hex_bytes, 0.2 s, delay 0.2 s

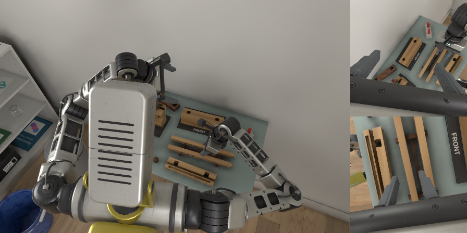R 113 915 507, -33 94 11, 33 0 94, 40. L -15 626 600, 62 72 32, 6 36 -93, 110. Base. Camera 1006, -1 80 59, 100 1 0

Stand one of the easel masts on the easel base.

7FC7F8943800800800A22800800800800800800000800800800
